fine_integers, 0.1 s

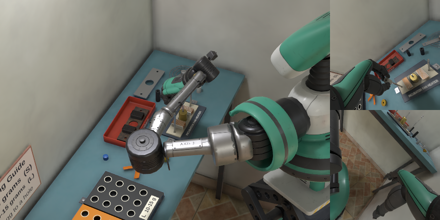R 262 -200 693, 0 0 -100, 70 71 0, 96, tips 15 -12 123, 21 106 124, 4 106 125, -12 107 122, -28 104 102. L 434 207 952, 0 0 -100, -87 -50 0, 8, tips 15 -35 124, 24 -59 126, 6 -59 125, -10 -43 56, -22 -42 51. Base. Camera -554 938 2123, 59 -41 -70, -57 -82 0
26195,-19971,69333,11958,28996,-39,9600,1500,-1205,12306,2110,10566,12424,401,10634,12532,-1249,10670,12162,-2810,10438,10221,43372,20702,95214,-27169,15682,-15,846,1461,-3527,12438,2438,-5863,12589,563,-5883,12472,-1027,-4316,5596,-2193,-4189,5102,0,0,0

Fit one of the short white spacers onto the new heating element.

26178,-19974,69331,11960,28997,-36,9600,1492,-1201,12307,2112,10562,12425,393,10631,12533,-1256,10666,12164,-2816,10434,10224,43299,20546,94474,-27242,15723,-245,0,1560,-4542,12136,2253,-5154,12349,561,-5465,12281,-1067,-4260,5549,-2120,-4108,5166,6,-8,-2
